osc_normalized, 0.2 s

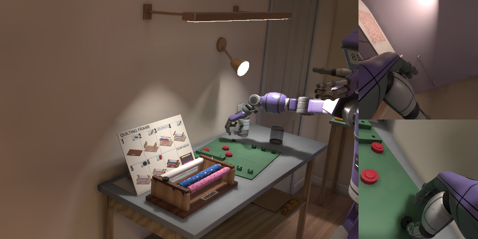R 403 -685 65, 1 0 -100, 99 -17 1, 34, tips 15 22 125, 24 71 126, 6 71 126, -10 41 66. L 407 301 590, 96 -27 0, -26 -93 28, 96, tips 15 12 123, 21 -106 124, 4 -106 125, -13 -107 122. Base. Camera 917 1402 805, -9 -95 -30, -100 8 4

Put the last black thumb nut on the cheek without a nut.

[-0.025, -0.023, -0.028, 0.000, 0.000, 0.000, 0.29, 0.000, 0.000, 0.000, 0.000, 0.000, 0.000, 0.000, 0.000, 0.000, 0.000, 0.000, 0.000, 0.000, 0.000, 0.000, 0.000, 0.000, 0.000, -1.00, 0.000, 0.000, 0.000, 0.000, 0.000, 0.000, 0.000, 0.000, 0.000, 0.000, 0.000, 0.000, 0.000, 0.000, 0.000]
